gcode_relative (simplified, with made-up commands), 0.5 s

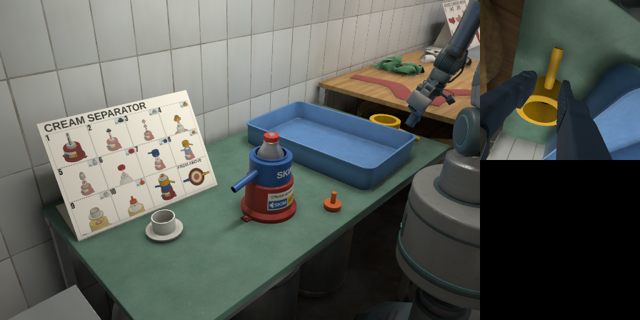R 265 -337 83, 30 -2 -95, 6 100 0, 36. Base. Camera 36 1102 637, 50 -73 -47, -83 -56 0

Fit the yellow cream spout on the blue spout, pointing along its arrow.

G91 G1 X10.6 Y-6.6 Z-41.7 A0.4 B-0.3 C0.5 S36.0
